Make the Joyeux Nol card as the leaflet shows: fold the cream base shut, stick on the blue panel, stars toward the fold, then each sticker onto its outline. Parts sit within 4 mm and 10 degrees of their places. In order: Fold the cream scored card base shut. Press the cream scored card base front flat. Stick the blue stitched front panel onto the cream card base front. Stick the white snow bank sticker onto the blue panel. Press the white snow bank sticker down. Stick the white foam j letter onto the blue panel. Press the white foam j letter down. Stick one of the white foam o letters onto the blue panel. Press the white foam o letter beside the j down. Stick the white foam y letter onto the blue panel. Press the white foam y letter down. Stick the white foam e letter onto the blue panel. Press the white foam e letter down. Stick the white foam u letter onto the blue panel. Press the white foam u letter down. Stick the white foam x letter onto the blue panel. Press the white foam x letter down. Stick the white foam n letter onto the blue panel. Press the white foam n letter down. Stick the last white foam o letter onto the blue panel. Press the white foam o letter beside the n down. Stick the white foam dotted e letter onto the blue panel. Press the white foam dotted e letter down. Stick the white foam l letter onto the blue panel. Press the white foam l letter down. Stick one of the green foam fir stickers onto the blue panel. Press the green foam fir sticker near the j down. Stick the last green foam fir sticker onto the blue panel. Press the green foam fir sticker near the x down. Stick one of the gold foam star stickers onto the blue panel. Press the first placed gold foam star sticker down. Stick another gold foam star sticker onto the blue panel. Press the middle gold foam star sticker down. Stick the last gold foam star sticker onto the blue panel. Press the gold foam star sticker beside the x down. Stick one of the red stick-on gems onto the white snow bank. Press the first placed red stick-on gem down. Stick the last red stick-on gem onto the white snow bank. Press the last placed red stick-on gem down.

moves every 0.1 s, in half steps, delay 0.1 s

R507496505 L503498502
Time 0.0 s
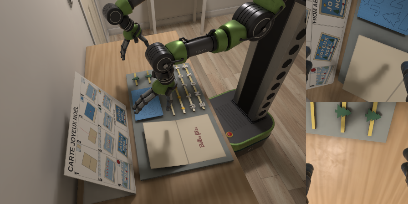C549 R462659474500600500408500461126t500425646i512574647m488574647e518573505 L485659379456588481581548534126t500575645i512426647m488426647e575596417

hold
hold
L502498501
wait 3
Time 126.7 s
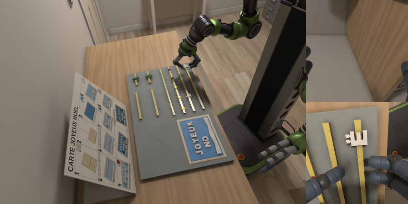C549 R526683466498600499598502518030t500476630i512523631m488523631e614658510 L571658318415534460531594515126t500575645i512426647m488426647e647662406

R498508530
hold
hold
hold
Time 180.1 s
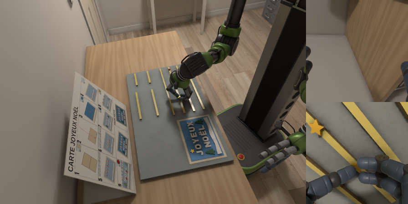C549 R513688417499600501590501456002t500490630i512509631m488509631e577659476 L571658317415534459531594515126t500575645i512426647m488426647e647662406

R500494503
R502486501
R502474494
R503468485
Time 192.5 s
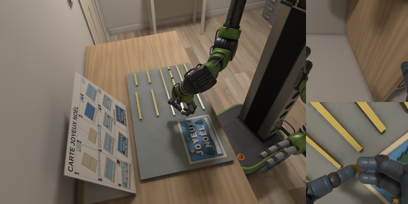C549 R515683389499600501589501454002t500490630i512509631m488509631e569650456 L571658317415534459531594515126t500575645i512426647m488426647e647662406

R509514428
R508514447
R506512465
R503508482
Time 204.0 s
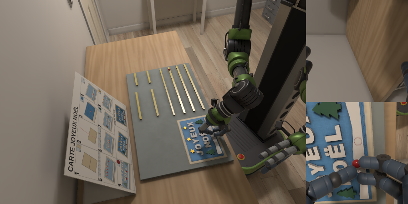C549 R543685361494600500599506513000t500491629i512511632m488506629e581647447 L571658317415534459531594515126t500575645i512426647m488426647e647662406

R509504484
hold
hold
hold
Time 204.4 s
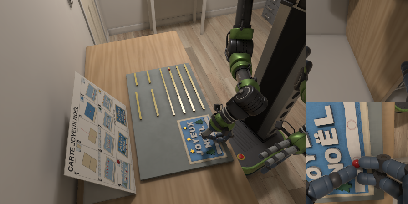C549 R545686357494600500599506513000t500491629i512511632m488506629e581645443 L571658317415534459531594515126t500575645i512426647m488426647e647662406

hold
hold
hold
R499498504
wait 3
R500504503
R500508503
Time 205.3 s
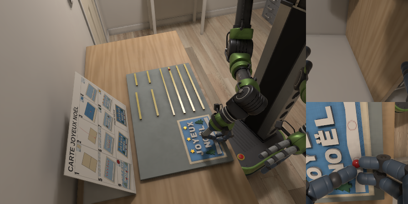C549 R545686357494600500599506513000t500491629i512511632m488506629e581645444 L571658317415534459531594515126t500575645i512426647m488426647e647662406

R500512503499500502500
R500512503
hold
hold
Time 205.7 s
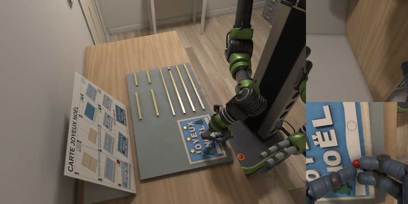C549 R544688357494600499599506513000t500491629i512511632m488506629e581646444 L571658317415534459531594515126t500575645i512426647m488426647e647662406

hold
Rt500501500i500497499
Rt500501500i500500501
Rt500498500i500502500m500502500
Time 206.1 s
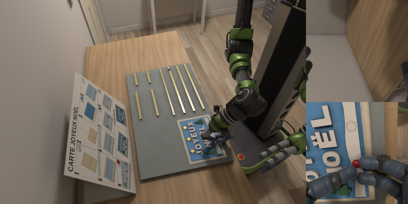C549 R544688357494600499599506513000t500491629i512511632m488506629e581646444 L571658317415534459531594515126t500575645i512426647m488426647e647662406

Rt500497500i500503500m500503500
Rt500495500i500505500m500505500
Rt500494500i500505499m500507500
Rt500495500i500503499m500506501
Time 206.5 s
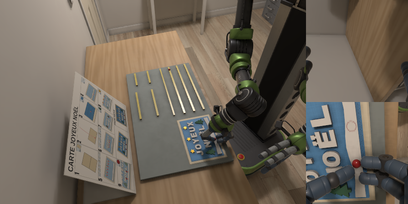C549 R544689357494600499599506513007t500488629i512514632m488510629e581646444 L571658317415534460531594515126t500575645i512426647m488426647e647662406

Ri500501499
Rm500502501
hold
R500492503500500497500
R500482503501500496500
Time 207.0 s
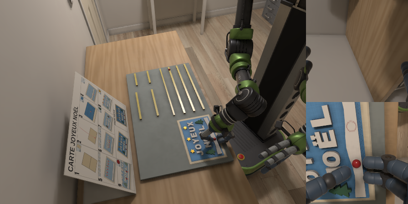C549 R544688357494600499599506513015t500484629i512516631m488515630e581646444 L571658317415534459531594515126t500575645i512426647m488426647e647662406

R505478506502500487500
R516484512504500473500
R520494514504500471500
R515500510502500480500
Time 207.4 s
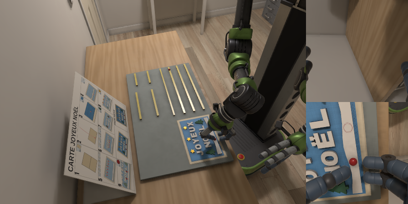C549 R546686358504600501599496513015t500483629i512516631m488515630e580645443 L571658317415534460531594515126t500575645i512426647m488426647e647662406

R507506505
R503514502
R500514503
R500510503
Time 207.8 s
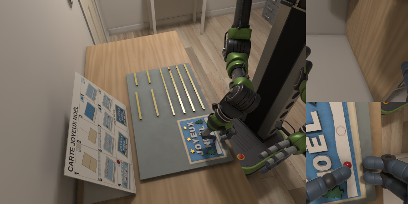C549 R547687359510599501599490513014t500484629i512516631m488515630e579645443 L571658317415534460531594515126t500575645i512426647m488426647e647662406

hold
Rt500498502
hold
Rt500497503
R503502502
R502490504t500496504
R498480516
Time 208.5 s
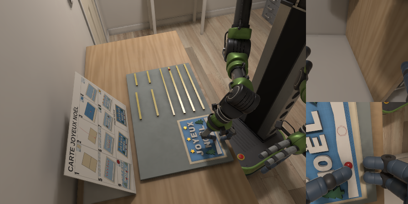C549 R547687359510599501599490513014t500485628i512516631m488515630e578645443 L571658317415534459531594515126t500575645i512426647m488426647e647662406

R487472535
R476470561t500500499
R466476589t500502498
R458482607
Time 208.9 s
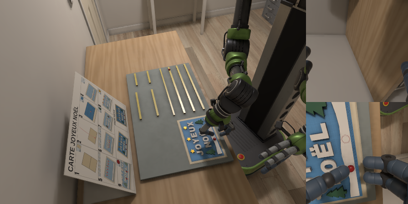C549 R546683363510599501599490513017t500482631i512516631m488515630e578647447 L571658317415534460531594515126t500575645i512426647m488426647e647662406

R454488617500498503500
R452492618499498504500
R455494618500500507500
R455494618500500507500
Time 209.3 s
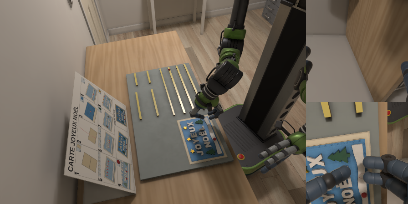C549 R538681383509600500599491514015t500483630i512516631m488515630e578654461 L571658317415534460531594515126t500575645i512426647m488426647e647662406

R454496620500500510500
R452498618500500510500
R454500620500500510500
R455500618500498510500
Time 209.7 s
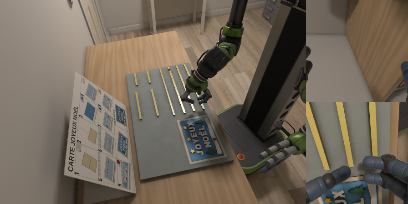C549 R530680404504600500599496514015t500483629i512516631m488515630e581659476 L571658317415534460531594515126t500575645i512426647m488426647e647662406

R454500620500498510500
R454502617500500510500
R454504617499500509500
R454504617500500507500
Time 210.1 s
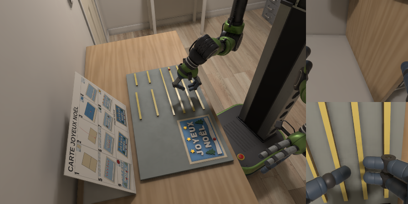C549 R521680424498600499599502515015t500483629i512516631m488515630e586662490 L571658317415534460531594515126t500575645i512426647m488426647e647662406

R455506618500500507500
R455506618
R455510618
R455510611
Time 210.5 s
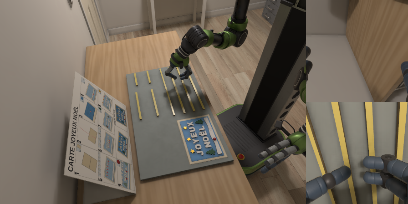C549 R513682445495600499599505515015t500483629i512516631m488515630e594662499 L571658317415534460531594515126t500575645i512426647m488426647e647662406

R460512597
R470512577
R478512558
R488508538
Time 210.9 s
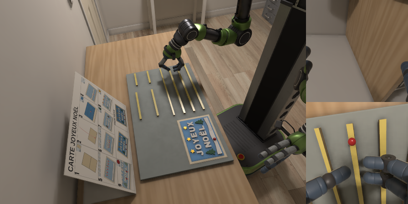C549 R506684463495600498599506515015t500483629i512516631m488515630e599662500 L571658317415534460531594515126t500575645i512426647m488426647e647662406

hold
R500500507
hold
hold
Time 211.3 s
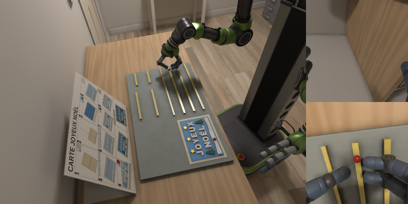C549 R504685468494600499599506514015t500483629i512516631m488515630e600662500 L571658317415534459531594515126t500575645i512426647m488426647e647662406

hold
hold
R503498500
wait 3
R502508501
R503516500
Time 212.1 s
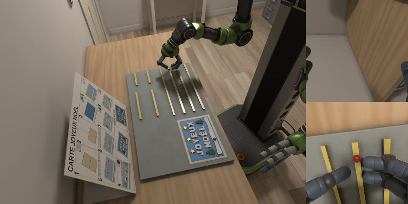C549 R504685467494600499599506514015t500483629i512516631m488515630e600662500 L571658317415534459531594515126t500575645i512426647m488426647e647662406

R503520500
R502518501
hold
hold
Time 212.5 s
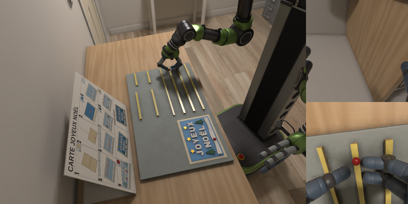C549 R504688467494600499599506514015t500483629i512516631m488515630e601661500 L571658317415534459531594515126t500575645i512426647m488426647e647662406

hold
hold
Rt500505500i500495500m500495500
hold
Rt500505500i500495500m500495500
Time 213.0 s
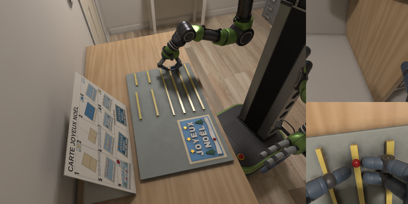C549 R504688467494600499599506514011t500486630i512514631m488513631e601661500 L571658317415534459531594515126t500575645i512426647m488426647e647662406

Rt500505500i500495500m500495500
Rt500505500i500495500m500495500
Rt500505500i500499500m500495500
R502500501t500501499i500498498m500500499
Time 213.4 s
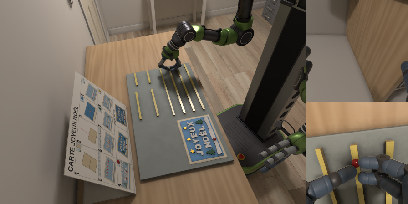C549 R504688467494600499599506514001t500491630i512510632m488507631e601661500 L571658317415534459531594515126t500575645i512426647m488426647e647662406

Rt500502497i500497497m500500498
Rt500502497i500496497m500500499
Rt500504498i500495498m500499500
hold
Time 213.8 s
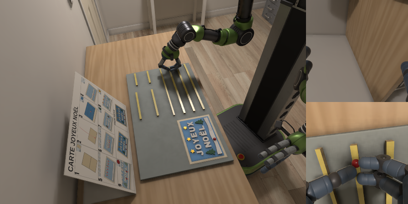C549 R504689467494600499599506514000t500491629i512511631m488506629e601661500 L571658317415534459531594515126t500575645i512426647m488426647e647662406

Rm500499500
R502496501t500503498
R502492501
R503482500
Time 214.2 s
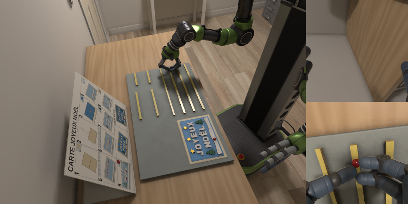C549 R504688467494600499599506514000t500491629i512511632m488505629e601661500 L571658317415534459531594515126t500575645i512426647m488426647e647662406

R505474493
R510470480
R517476458
R527482438
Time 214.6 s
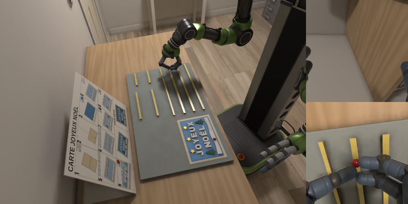C549 R505684465494600499599506514000t500491629i512511632m488505629e600662500 L571658317415534459531594515126t500575645i512426647m488426647e647662406

R534486421
R538490412
R540492406
R540494406
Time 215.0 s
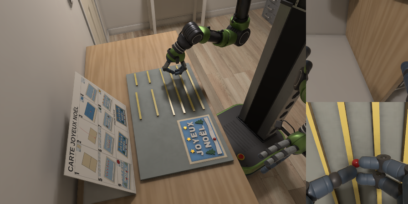C549 R511682451494600499599506514000t500491629i512511632m488505629e596662500 L571658317415534459531594515126t500575645i512426647m488426647e647662406

R540496406
R540498406
R540496406
R541498404
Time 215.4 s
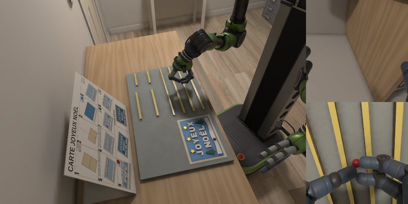C549 R517682434494600500599506514000t500491629i512511632m488505629e591662497 L571658317415534459531594515126t500575645i512426647m488426647e647662406

R540498406
R540500406
R540500406
R540502406
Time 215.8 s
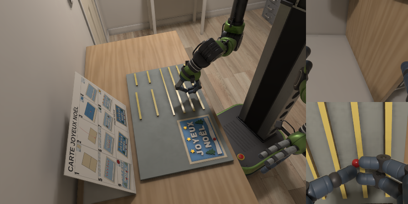C549 R524682417494600499599506514000t500491629i512511632m488505629e586662489 L571658317415534459531594515126t500575645i512426647m488426647e647662406

R540502406
R540502406
R540502406498502499500
R540504406
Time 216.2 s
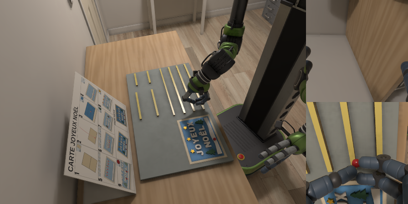C549 R531682399494600499599506514000t500491629i512511632m488505629e583660478 L571658317415534459531594515126t500575645i512426647m488426647e647662406

R539506407
R539508410
R536508415
R532508424
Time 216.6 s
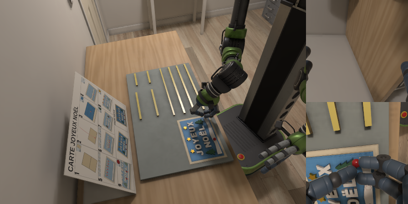C549 R537684383494600499599506513000t500491629i512511632m488505629e581656466 L571658317415534459531594515126t500575645i512426647m488426647e647662406

R527508438
R522508452
R516506464
R511506478
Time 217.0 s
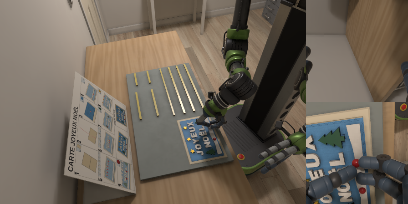C549 R542685371494600499599506513000t500491629i512511632m488505629e581653456 L571658317415534459531594515126t500575645i512426647m488426647e647662406

hold
R503500500t500502499i500494496
hold
hold
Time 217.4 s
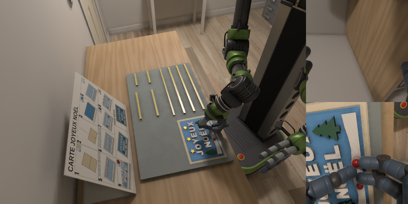C549 R543686369494600499599506514000t500491629i512511631m488505629e582652454 L571658317415534459531594515126t500575645i512426647m488426647e647662406

hold
hold
R499500504
hold
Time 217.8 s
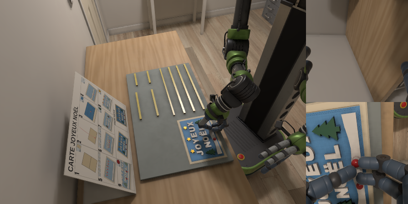C549 R543686369494600499599506514000t500491629i512510631m488505629e582652454 L571658317415534459531594515126t500575645i512426647m488426647e647662406

hold
hold
R500502503
R502508501
R502512501
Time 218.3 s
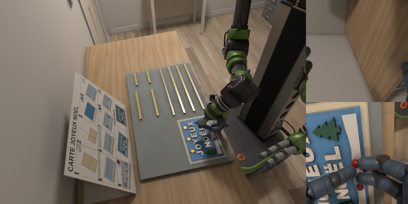C549 R543687369494600499599506514000t500491629i512510631m488505629e581652454 L571658317415534459531594515126t500575645i512426647m488426647e647662406

R502512501
hold
hold
hold
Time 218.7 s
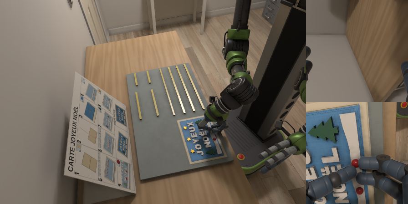C549 R543689369494600499599506514000t500491630i512510631m488505629e582652455 L571658317415534459531594515126t500575645i512426647m488426647e647662406

Ri500496499
Rt500501500i500499500
Rt500499500i500501500m500501500
Rt500497500i500502499m500503500
Rt500496500i500504499m500504500
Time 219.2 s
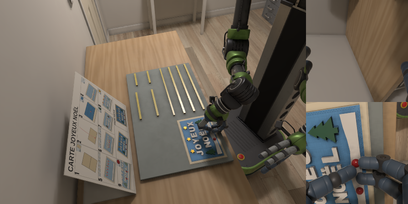C549 R543689369494600499599506514000t500491630i512510631m488505629e582652455 L571658317415534459531594515126t500575645i512426647m488426647e647662406

Rt500495500i500505500m500506500
Rt500496500i500503500m500506501
Ri500501500m500505501
R500496503
